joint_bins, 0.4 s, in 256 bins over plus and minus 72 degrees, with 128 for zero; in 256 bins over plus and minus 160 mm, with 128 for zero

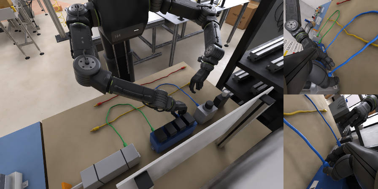R joints 76 20 -101 69 109 -31 -69, 592 18 897, 34 7 -94, -10 99 4, 7, tips 15 29 104, 22 49 106, 6 48 105, -9 36 47, -18 35 42. L joints 64 57 -81 97 103 -42 -71, 528 187 929, 33 -4 -94, 0 100 -5, 26, tips 12 -20 104, 20 -58 105, 5 -58 105, -8 -34 55, -18 -33 50. Torso joints 783. Base. Camera 825 -309 1505, -57 30 -77, 51 86 -4

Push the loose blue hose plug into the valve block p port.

128 128 128 128 128 128 128 25 126 102 141 133 146 136 129 143 136 128 128 128 128 127 128 128 128 128 128 128 128 128 81 128 128 128 128 128 128 128 128 128 128 128 128 128 128 128 128 128 128 128
